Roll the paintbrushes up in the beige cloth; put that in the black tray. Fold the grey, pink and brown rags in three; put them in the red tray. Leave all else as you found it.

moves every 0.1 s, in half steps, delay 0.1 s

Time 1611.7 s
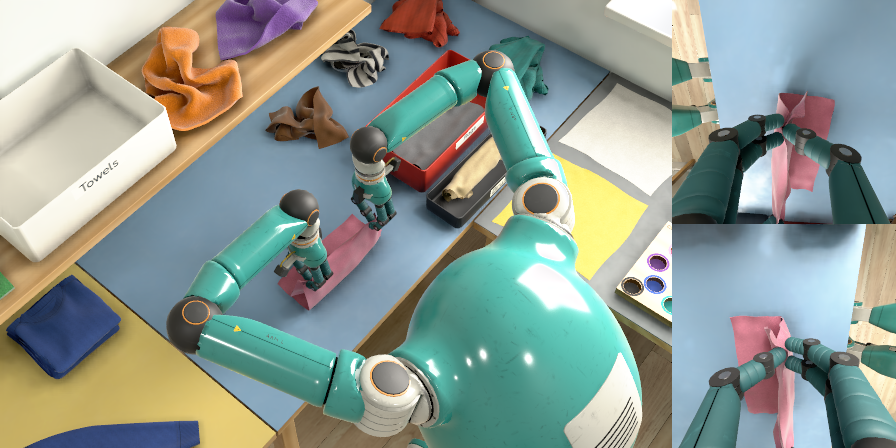C555 R506877523504600497575495435000t500494643i512509645m488508645e565816565 L473876484504600497424505565000t500508642i512492644m488493644e431810424

R495512507493500492500 L492516507493500492500
R491514509493500492500 L490518508493500492500
R490514510493500492500 L489516508493500492500t500495499
R489514508494500494500 L489516508494500494500
R490514510497500495500 L489516508495500496500m500504499
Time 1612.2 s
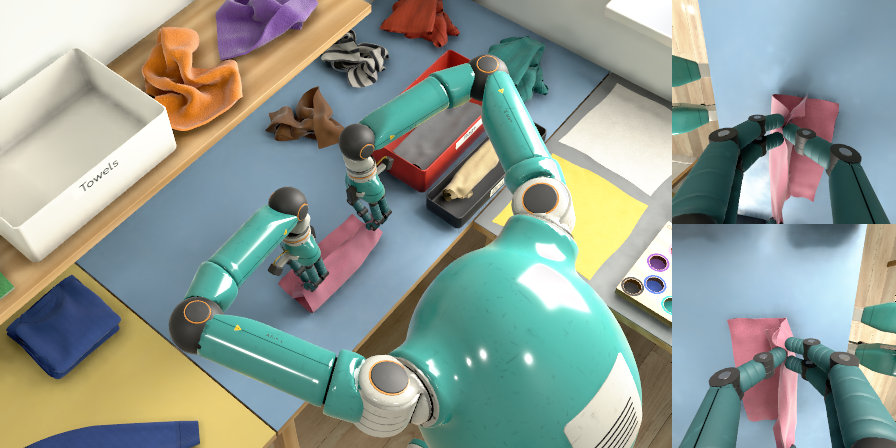C555 R504881525511599491575486435000t500494643i512509645m488508645e563819565 L471881486511599491425514565000t500507643i512492644m488493645e431814426

R490514510497500495500 L489514508495500496500t500495498i500504499
R487512509 L488514511i500505499m500505499
R488512511496500497500 L488514511498500496500
R488512511 L487512509t500494498m500506498
R488512511499500498500 L487512509499500498500
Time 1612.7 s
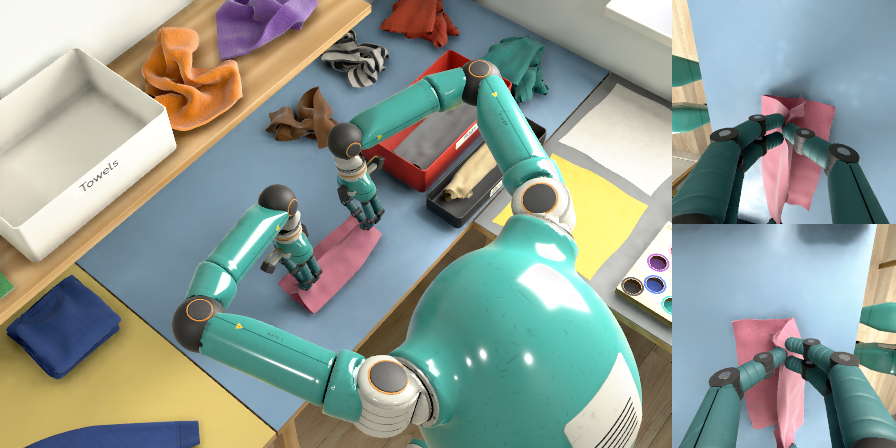C555 R500884528515598487574481436000t500494643i512509645m488508645e560821564 L468885489515598487426519564000t500507644i512492645m488493645e432817428

R488512511499500498500 L487512509497500499500i500505498
R488512511 L487512509i500506498m500506498
R488512511 L488512511t500493497
R488512511500500500500 L488512511500500500500
R488512511 L485512510
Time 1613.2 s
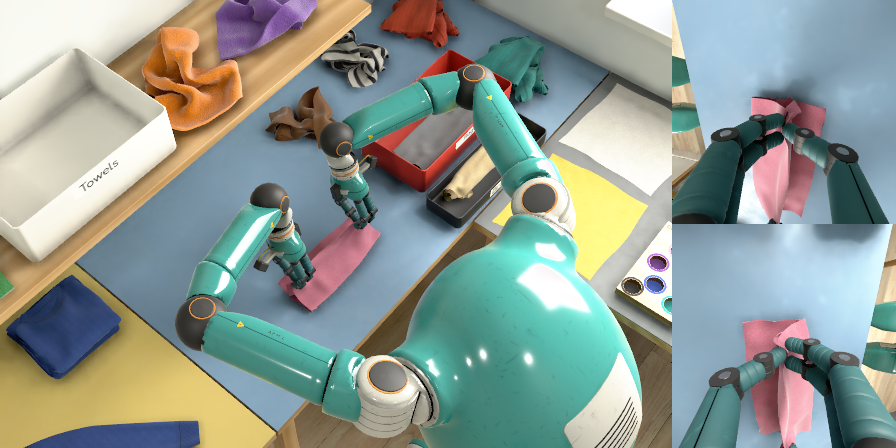C555 R497887530516598487574480436000t500494643i512509645m488508645e557823563 L465888492515598486426521564000t500507644i512492646m488493646e433819430

R488510511 L485512510
R488510511 L486510512
R488510511 L488510511
R488510511 L488510511
R488512511 L485510510
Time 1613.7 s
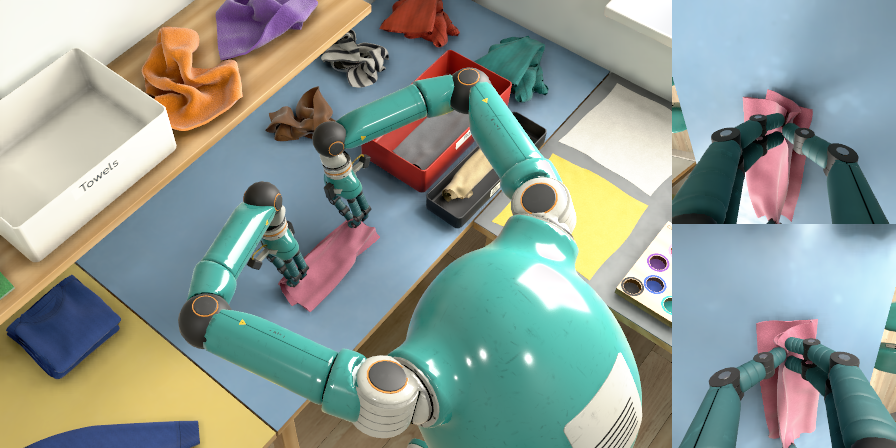C555 R494890533516598487574479436000t500494643i512509645m488508645e555825562 L461891495516598486426521564000t500507644i512492646m488493646e433821432

R490512510501500502500 L487510509501500502500
R490508508 L489510508
R494506506501500502500 L492506507503500501500
hold
hold
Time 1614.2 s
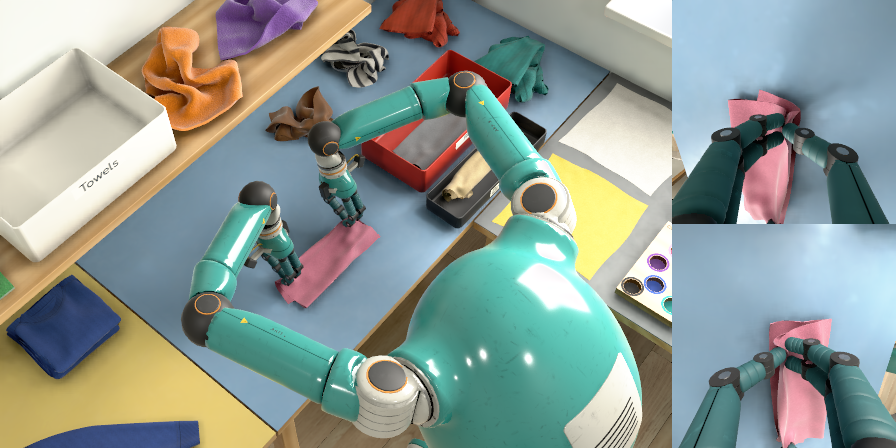C555 R492893535515598487574480436000t500494643i512509645m488508645e554826562 L458893497515598487426519564000t500507644i512492646m488493646e434822433

L500500500
hold
R498500501
hold
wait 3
R504490498503500501500 L504492498501500502500
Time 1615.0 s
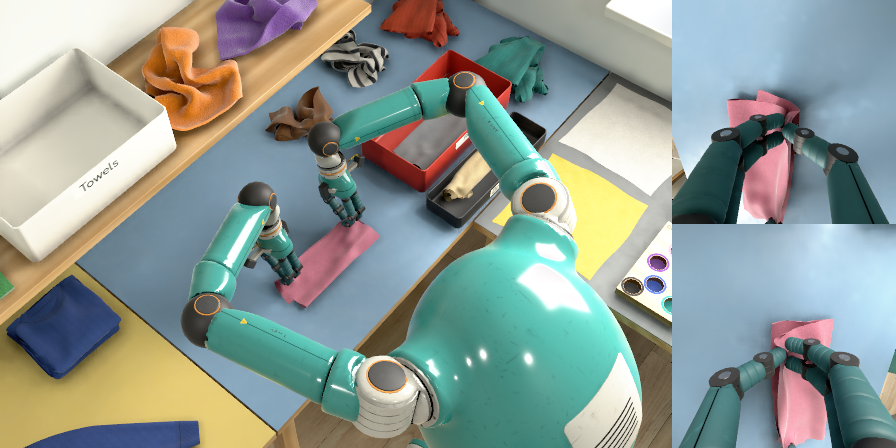C555 R491893535515598487574481436000t500494643i512509645m488508645e554826562 L458893497515598488426519564000t500507644i512492646m488493646e434822433

R506480494504500503500e508480502 L506482494502500504500
R509468491505500504500 L510468492503500505500
R510462490506500506500 L513460491504500507500
R511458492506500506500 L512458489506500506500
R511456492503500505500 L510458490505500504500
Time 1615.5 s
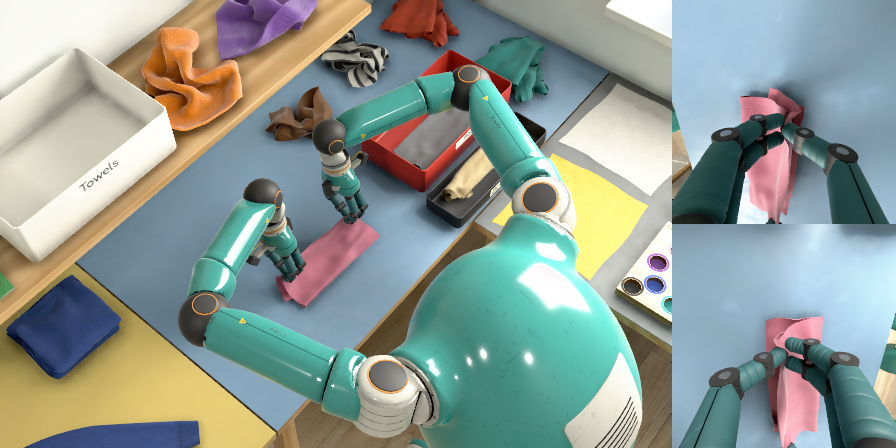C555 R493885533511599491575486435000t500494643i512509645m488507645e557820563 L461886496510599490425514565000t500507644i512492646m488493646e433817430

R509456491503500505500 L510458490503500505500
R509456491505500504500 L511456492503500505500
R510456492504500503500 L510456492505500504500e500464488
R509456495504500503500 L506456494504500503500i500506498m500506498e500466488
R505458497502500504500 L504456495502500504500
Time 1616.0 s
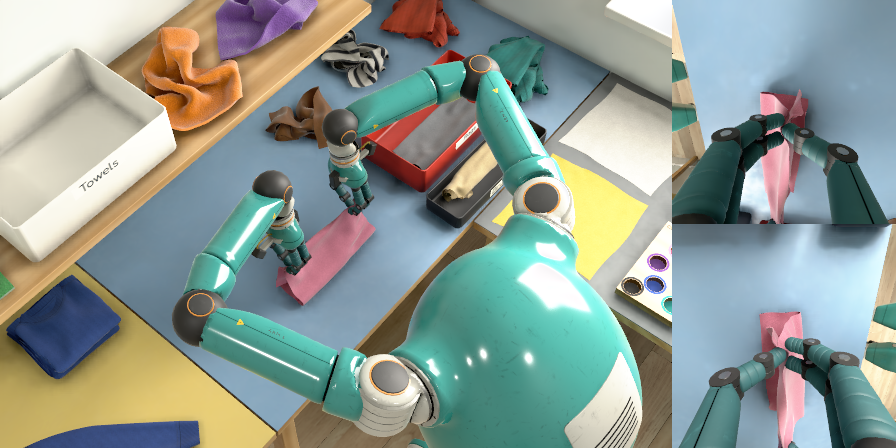C555 R496873531507600495575492435000t500494643i512509645m488507645e560814564 L463874493506600495424508565000t500507644i512492646m488493646e433808427

R502456499502500504500 L502456499502500504500
R496456502 L496456502m500507497
R495456503503500501500 L493456504
R494456506 L494456506501500502500
R494456506501500502500 L496456505
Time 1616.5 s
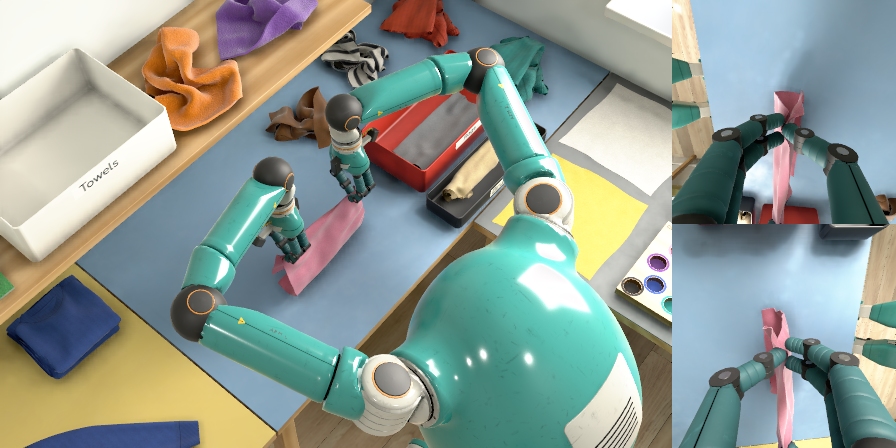C555 R495861531504600497575495435000t500494643i512509645m488507645e560809563 L462862494504600496424506565000t500507644i512493646m488494646e434803426

R494456506501500502500e502472495 L494456506501500502500
R494456506e502472495 L494456506
R496454505501500502500e497482495 L496456505501500502500
R496456505e494484494 L496456505
R496456505e493478492 L495456503
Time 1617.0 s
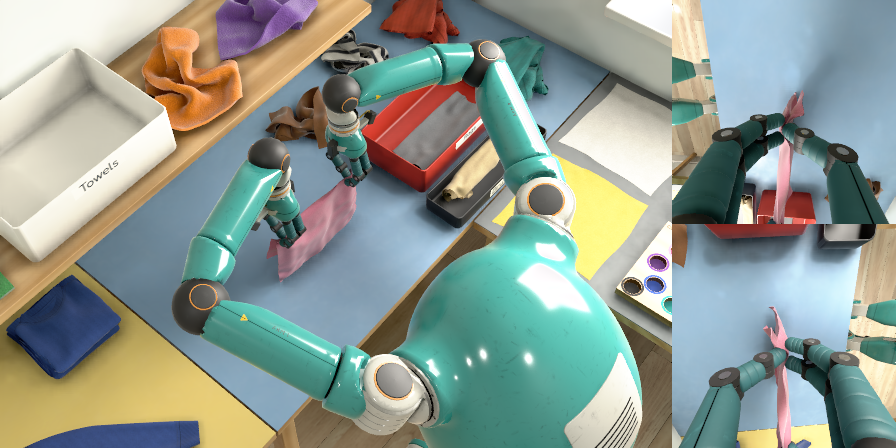C555 R494849533502600498576497435000t500494643i512509645m488507645e560803561 L461850495502600497424504565000t500507644i512493646m488494646e436797427

R495456503 L495454503
R495456503 L495456503
R496456505 L496456505
R497454504e496470489 L497454504
R496458502e500464487 L496458502
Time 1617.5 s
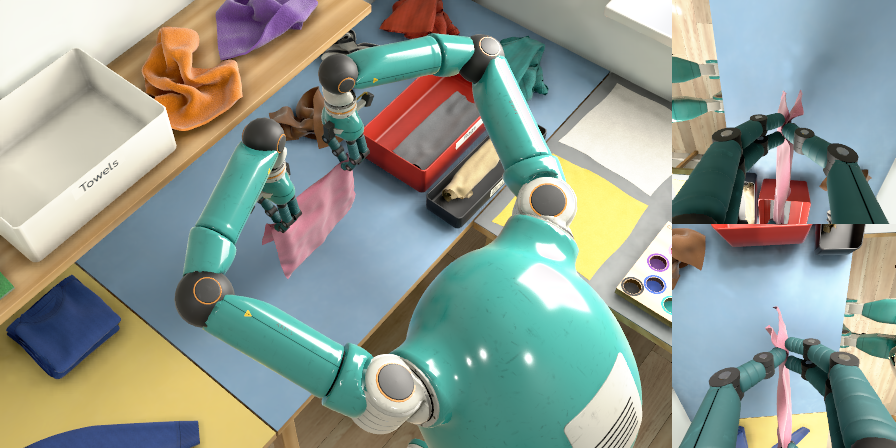C555 R492837534502600498575497434000t500494643i512509645m488507645e558797559 L460838496503600497424504565000t500507644i512493646m488494646e438792428

R496464502e499472489 L496466502
R497474504 L496474502
R499488503 L499486503
hold
hold
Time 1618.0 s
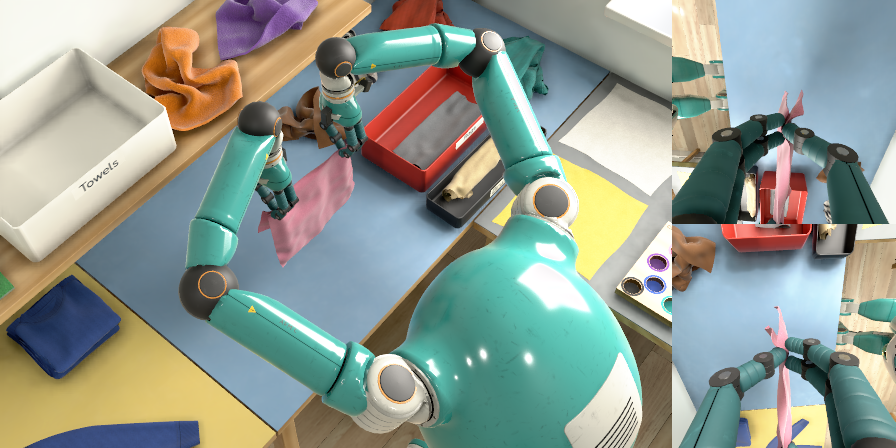C555 R492830534502600498575497434000t500494643i512509645m488507645e558793557 L459831497502600497424504565000t500507644i512493646m488494646e439790428

hold
hold
hold
hold
hold
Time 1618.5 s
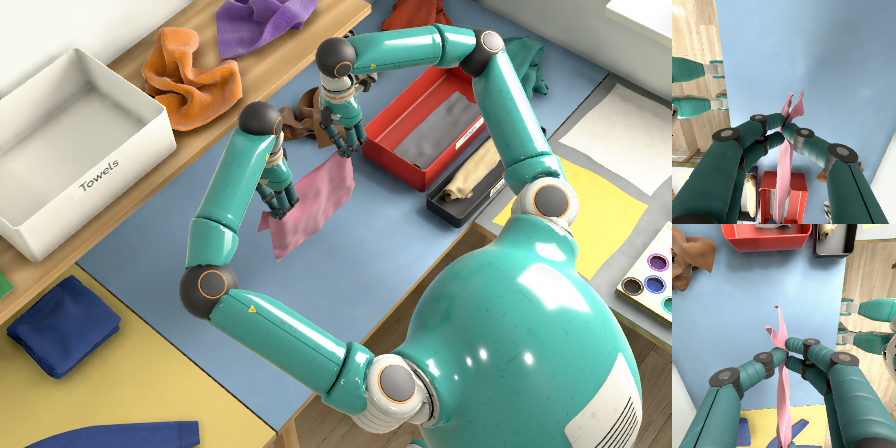C555 R492830534502600498575497434000t500494643i512509645m488507645e558793557 L459831497502600497424504565000t500507644i512493646m488494646e439790428

hold
hold
hold
hold
R500498500
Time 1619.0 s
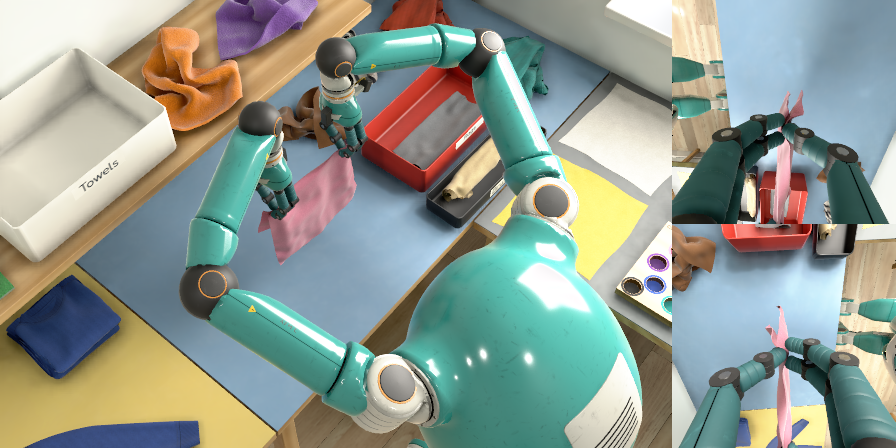C555 R492830534502600498575497434000t500494643i512509645m488507645e558793557 L459831497502600497424504565000t500507644i512493646m488494646e439790428

hold
hold
hold
hold
hold
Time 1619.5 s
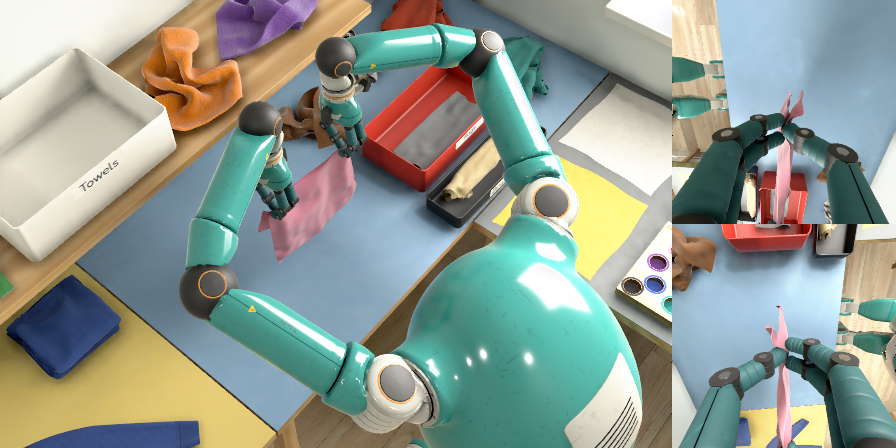C555 R492830534502600498575497434000t500494643i512509645m488507645e558793557 L459831497502600497424504565000t500507644i512493646m488494646e439790428

hold
hold
hold
R500496500 L499494498
R500488500e502486495 L499488498
R500480500e504476491 L499482498
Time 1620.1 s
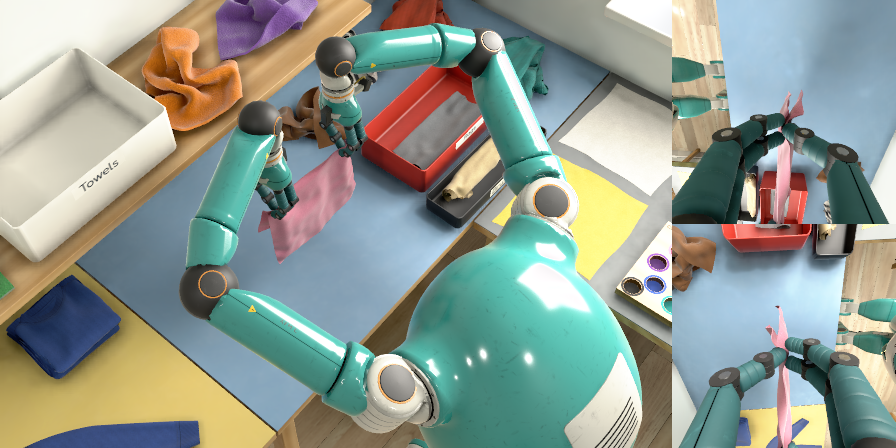C555 R492829534502600498575497434000t500494643i512509645m488507645e558792557 L459830497502600497424504565000t500507644i512493646m488494646e440789428

R501478502e504478491 L499478498502500499500
R501480502 L499478498
R501484502 L497484499
hold
hold
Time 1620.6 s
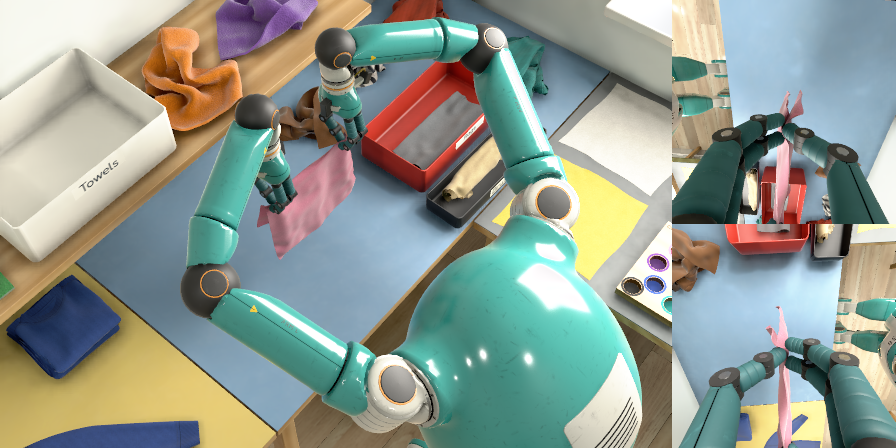C555 R492825535502600498575497434000t500494643i512509645m488507645e558788555 L459825497503600498424503565000t500507644i512493646m488494646e440788428

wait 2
B501499497
B502495486
B504489469
B507483453
R503500505500500500500 L505500504 B509478442
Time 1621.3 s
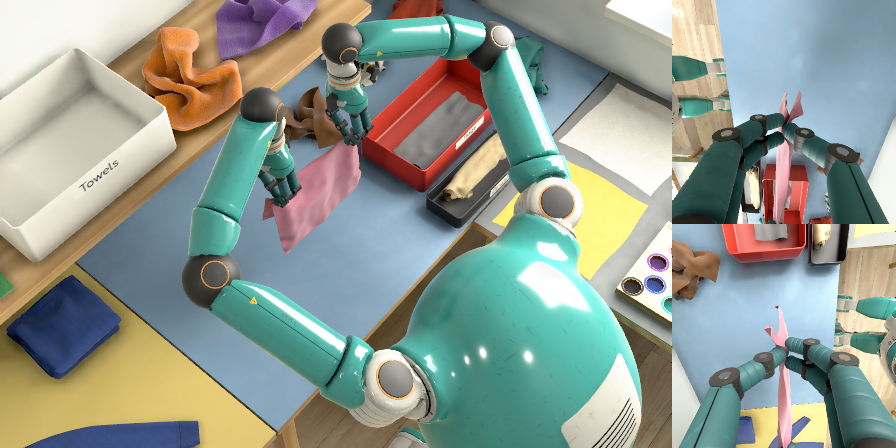C555 R499825541502600498571497430000t500494643i512509645m488507645e570788559 L464825506503600498428503570000t500507644i512493646m488494646e442788442

B510476435
B510475432
B509477435
R502500499 B508480443
B506484455
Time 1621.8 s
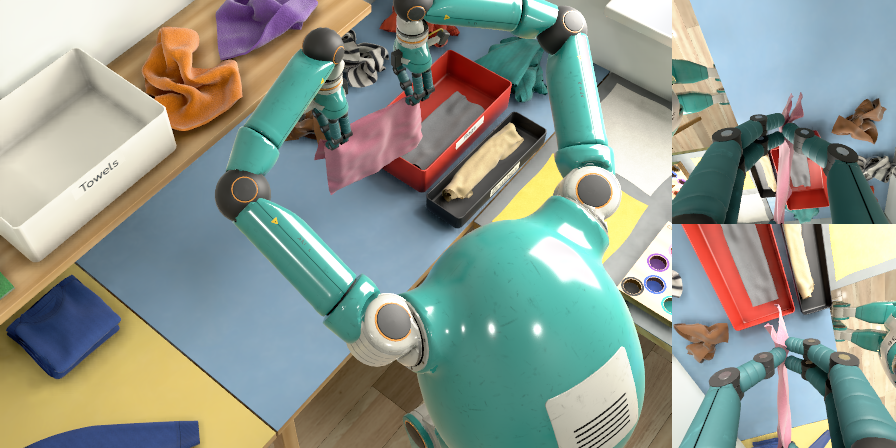C555 R534825566502600497552497415000t500494643i512509645m488507645e607788566 L492825540502600497447504585000t500507644i512493646m488494646e455788483

B504489470
B502495487
hold
hold
hold
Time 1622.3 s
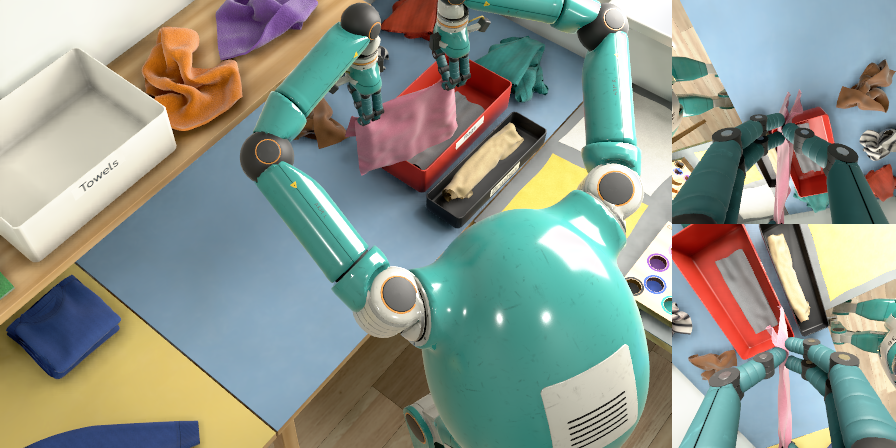C555 R546825572502600497546497411000t500494643i512509645m488507645e615788567 L501825549502600497454503589000t500507644i512493646m488494646e459788492

hold
hold
hold
hold
L500500500
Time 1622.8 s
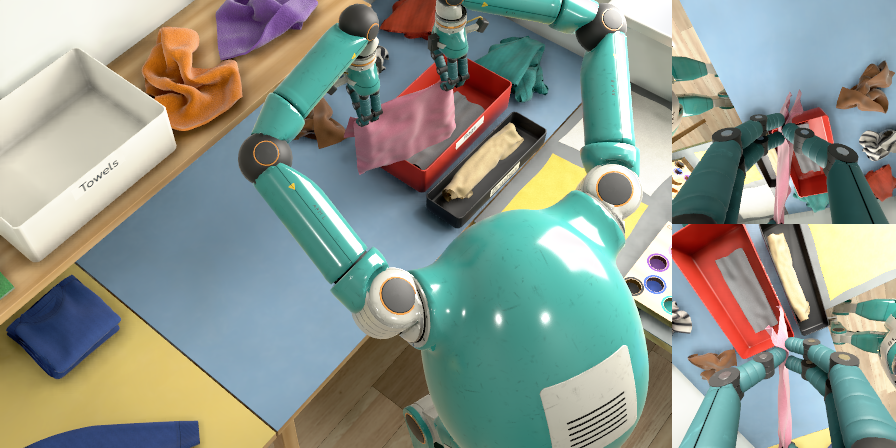C555 R546825572502600497546497411000t500494643i512509645m488507645e615788567 L501825549502600497454503589000t500507644i512493646m488494646e459788492

hold
hold
hold
hold
hold
hold
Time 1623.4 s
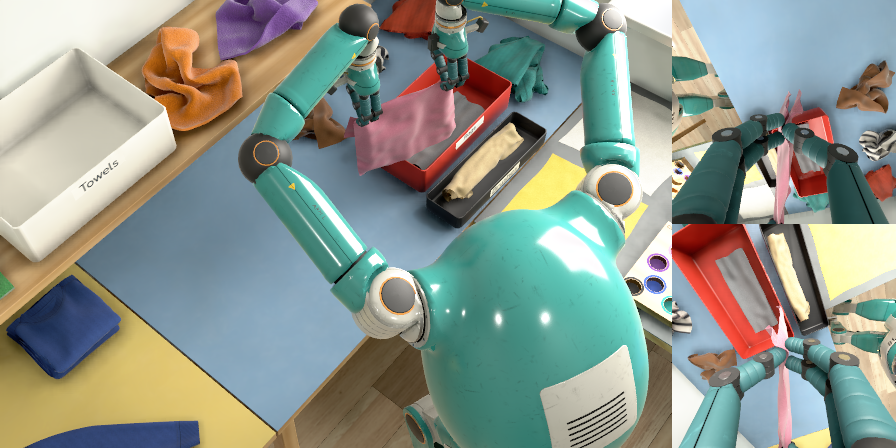C555 R546825572502600497546497411000t500494643i512509645m488507645e615788567 L501825549502600497454503589000t500507644i512493646m488494646e459788492

hold
hold
R502500508500498500500 L503500505500498500500
R506500519500496500500e505494497 L509500513500496500500
R510502531500494500500e509490495 L516500521500494500500
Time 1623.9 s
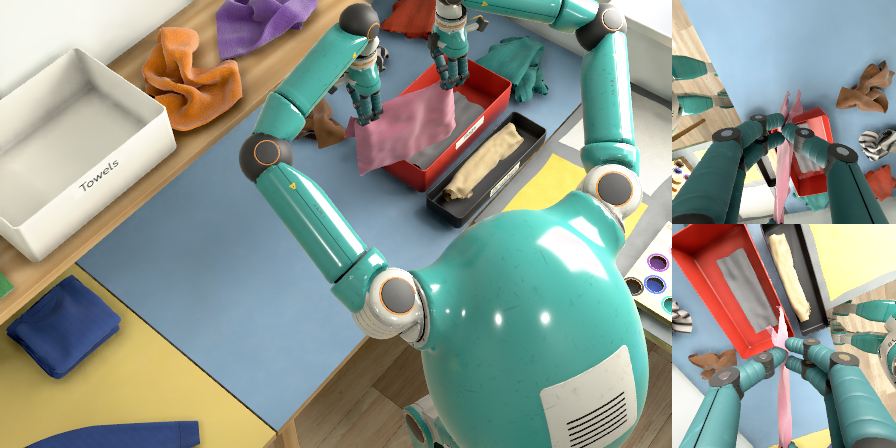C555 R546825574502600497547497412000t500494643i512509645m488507645e616788566 L502825550502600497452503588000t500507644i512493646m488494646e460787493

R511502537500492500500e505494497 L518500524500492500500
R513502541500492500500 L520502528500492500500
R514500542500492500500 L520502528500492500500
R514502542500492500500 L520500528500492500500
R511502542500490500500 L520500528500492500500
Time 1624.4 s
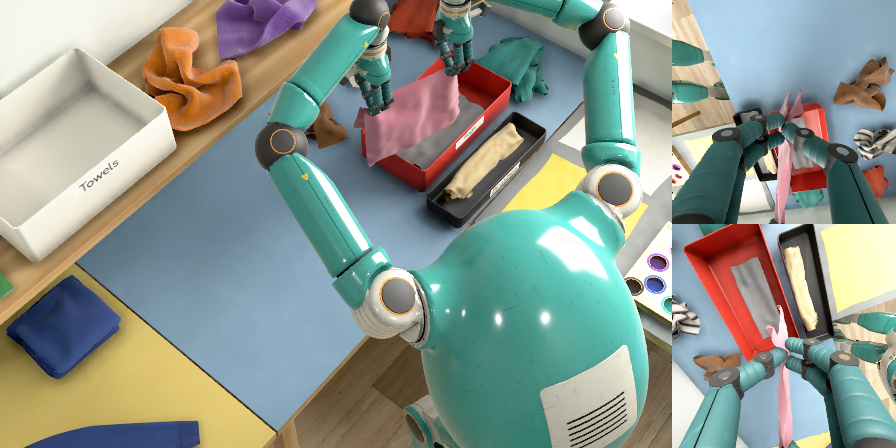C555 R550825584502600497554496416000t500494643i512509645m488507645e617788567 L508826557502600497446504584000t500507644i512493646m488494646e467787499

R511502542500490500500 L520502528500490500500
R511502542501492502500e499494498 L521502530501490502500
R513502541503492501500e500488496 L523502529501492502500
R513500541503492501500e496492497 L522502527500492500500
R510502540500492500500 L520502528500492500500i500506497
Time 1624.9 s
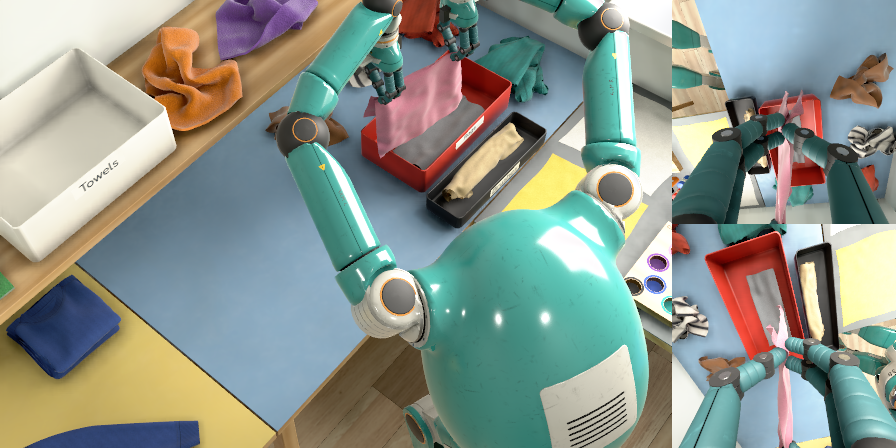C555 R553826595502600497561497421000t500494643i512509645m488507645e616788566 L514826565502600497439504579000t500507644i512493646m488494646e477788504

R511502542500492500500 L521502530502492499500
R511502542502490499500 L523502529502490499500
R511502542502490499500 L523502529500490500500t500492497
R510504540500492500500 L523504529500492500500
R511506542500492500500 L521506530500492500500
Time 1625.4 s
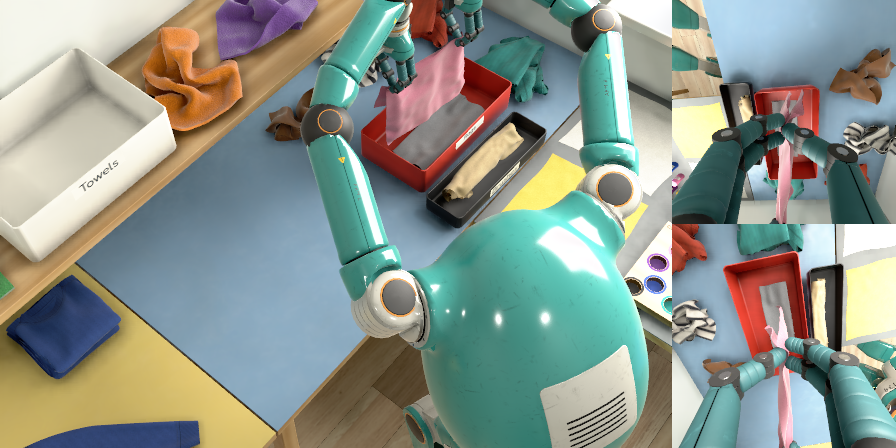C555 R556826607503600497567496426000t500494643i512509645m488507645e613790567 L519827573503600497433504574000t500507644i512492646m488494646e488789509

R511506542501492502500 L521506530500490500500
R511508542503492501500 L523506529501490502500i500507497
R512510539503492501500 L523510529504492503500
R511514537504492503500 L520514528505492504500
R508520535506492506500 L516520525506492506500
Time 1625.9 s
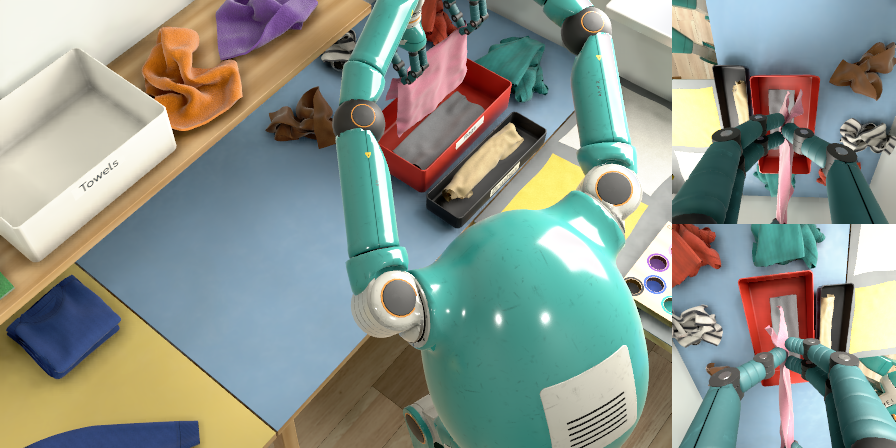C555 R559829617502600499573498431000t500494643i512509645m488507645e609792568 L525829581501600499427502568000t500507644i512492646m488494646e502791513

R506526531508494507500 L515524524506494506500
R501528527508496507500 L505526522507496508500
R496530523507496508500 L496528523507496508500
R490534519506498506500 L488530520506498506500
R487536514506500506500 L485532518506500506500
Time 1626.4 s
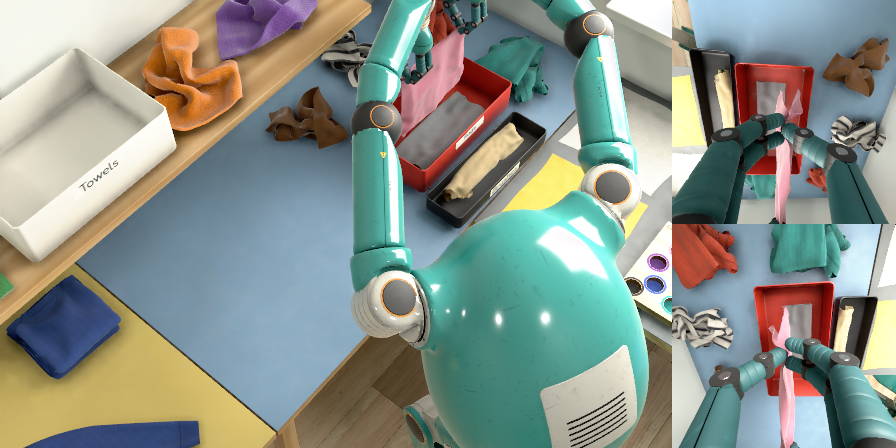C555 R559837624495600505575507435000t500494643i512509645m488507645e612796570 L526837587495600504425494565000t500507644i512492646m488494646e507795515

R485538510 L483534514505500504500
R490538510502500504500 L485534510504500503500
R490532508502500504500 L490528508
R496522505 L496522505501500502500
R497510504 L498510501
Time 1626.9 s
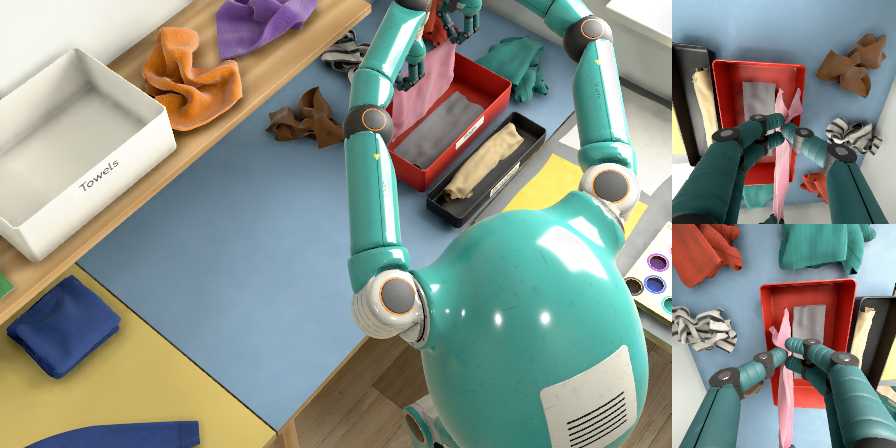C555 R556845627492599507575510435000t500494643i512509645m488507645e612800571 L523845590492599506425490565000t500507644i512492646m488494646e503799516

hold
R500502500 L498500501
hold
hold
hold
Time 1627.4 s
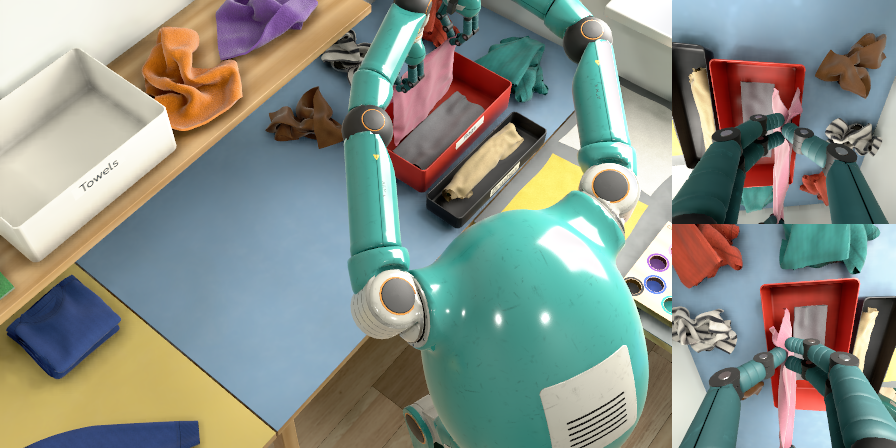C555 R556846627492599507575510435000t500494643i512509645m488507645e612801571 L522845590492599507425490565000t500507644i512492646m488494646e503799516

hold
hold
hold
hold
hold
